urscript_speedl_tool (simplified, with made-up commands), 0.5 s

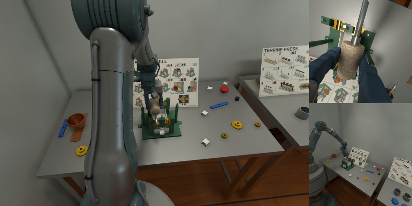R -37 561 590, -1 100 0, -99 -1 -11, 51. Base. Camera 713, -1 67 74, 100 2 0

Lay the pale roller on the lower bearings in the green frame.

speedl(in_tool([0.001, -0.001, 0.005, 0.01, 0.00, 0.00]), a=5)
rq_move(138)
set_base([0.000, 0.000, 0.000])
